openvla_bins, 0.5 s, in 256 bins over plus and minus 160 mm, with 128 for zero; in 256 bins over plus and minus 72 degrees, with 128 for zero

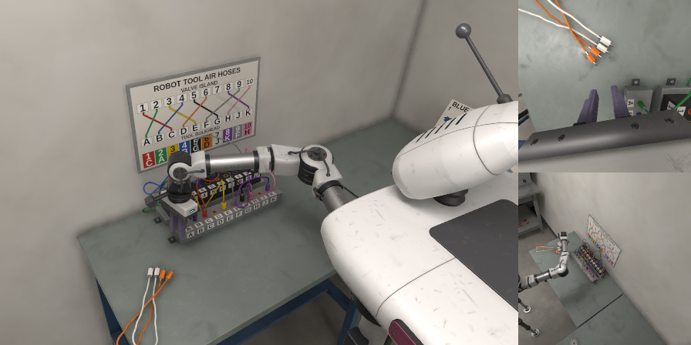R -239 170 1239, -13 84 53, -73 -44 51, 24. Base. Camera 1025, 6 -80 -60

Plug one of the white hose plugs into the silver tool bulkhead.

81 172 114 152 88 87 55 128 128 128
